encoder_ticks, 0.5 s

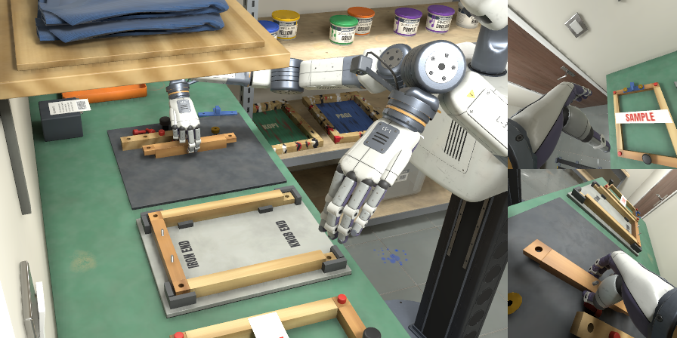R joints 43 60 -20 48 92 -104 -102, 482 -570 28, -1 0 -100, 17 99 0, 25, tips 15 24 124, 23 63 125, 6 63 126, -10 40 60, -21 39 54. L joints 110 41 -71 84 71 -102 50, 611 255 412, 0 0 -100, -97 -24 0, 96, tips 15 12 123, 21 -106 124, 4 -106 125, -13 -107 122, -28 -104 102. Torso joints 629. Base. Camera 1096 750 924, -44 -70 -56, -86 50 5
2536,2727,1826,2589,3092,864,893,25,15,24,124,23,63,125,6,63,126,-10,40,60,-21,39,54,3302,2517,1241,3005,2853,888,2619,96,15,12,123,21,-106,124,4,-106,125,-13,-107,122,-28,-104,102,629,0,0,2048

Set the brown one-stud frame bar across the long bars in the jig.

2534,2773,1792,2754,3179,821,960,10,16,45,118,22,53,122,6,53,122,-10,41,57,-21,40,52,3302,2517,1241,3005,2854,888,2618,96,15,12,123,21,-106,124,4,-106,125,-13,-107,122,-28,-104,102,628,0,0,2048
